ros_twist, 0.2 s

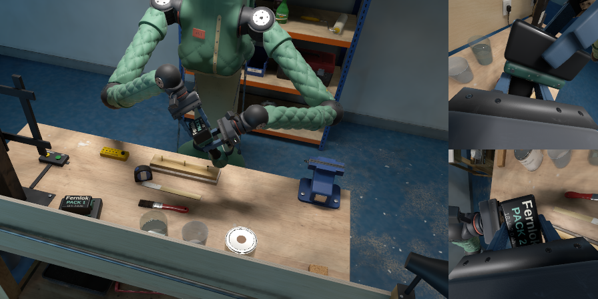R 842 160 325, 21 60 -77, 46 -76 -47, 60. L 849 185 267, 41 -78 -47, -88 -47 1, 43. Camera 1868 444 1217, -72 -13 -68, -24 97 6

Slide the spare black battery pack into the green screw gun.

right_twist: {linear: {x: 0.000, y: 0.006, z: -0.014}, angular: {x: 0.00, y: 0.02, z: 0.00}}
right_gripper: {position: 0.085}
left_twist: {linear: {x: 0.000, y: 0.000, z: 0.000}, angular: {x: 0.00, y: 0.00, z: 0.00}}
left_gripper: {position: 0.033}
